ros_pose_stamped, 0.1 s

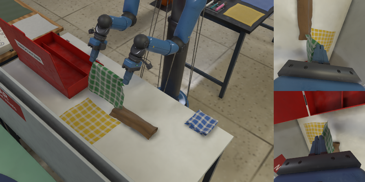R 588 -93 262, 48 0 -88, -88 0 -48, 2. L 588 162 263, 48 0 -87, 87 0 48, 2. Base. Camera 1357 899 1305, -53 -45 -72, -67 74 3
right_pose: {position: {x: 0.5876, y: -0.0930, z: 0.2623}, orientation: {x: -0.684, y: 0.685, z: -0.176, w: 0.177}}
right_gripper: {position: 0.0021}
left_pose: {position: {x: 0.5877, y: 0.1620, z: 0.2633}, orientation: {x: 0.684, y: 0.685, z: 0.177, w: 0.177}}
left_gripper: {position: 0.0017}
base: {forward: 0.0000, left: 0.0000, turn_left: 0.000}

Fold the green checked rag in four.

right_pose: {position: {x: 0.5726, y: -0.0935, z: 0.2570}, orientation: {x: -0.685, y: 0.686, z: -0.172, w: 0.174}}
right_gripper: {position: 0.0000}
left_pose: {position: {x: 0.5727, y: 0.1614, z: 0.2580}, orientation: {x: 0.686, y: 0.685, z: 0.176, w: 0.171}}
left_gripper: {position: 0.0000}
